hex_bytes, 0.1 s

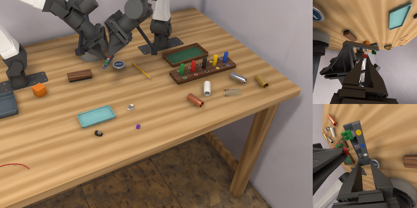R -152 648 935, 63 77 5, -76 63 -12, 25. L -133 604 894, -76 63 -14, -6 -29 -96, 11. Camera 756, 2 68 73, 100 -3 0

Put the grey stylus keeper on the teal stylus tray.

800800800800800800CBC8057FD8068068007FBFD7
